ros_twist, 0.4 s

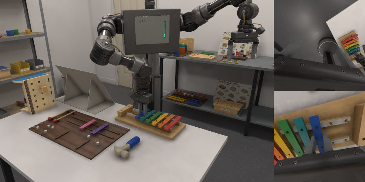R 364 -106 62, 0 0 -100, -70 -72 0, 23. L 536 353 401, 0 0 -100, 0 -100 0, 110. Base. Camera 1507 -284 643, -93 12 -36, 14 99 -3

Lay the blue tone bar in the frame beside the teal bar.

right_twist: {linear: {x: 0.000, y: 0.000, z: 0.001}, angular: {x: -0.01, y: -0.01, z: 0.00}}
right_gripper: {position: 0.034}
left_twist: {linear: {x: 0.000, y: 0.000, z: 0.000}, angular: {x: 0.00, y: 0.00, z: 0.00}}
left_gripper: {position: 0.110}
cmd_vel: {linear: {x: 0.000, y: 0.000}, angular: {z: 0.000}}
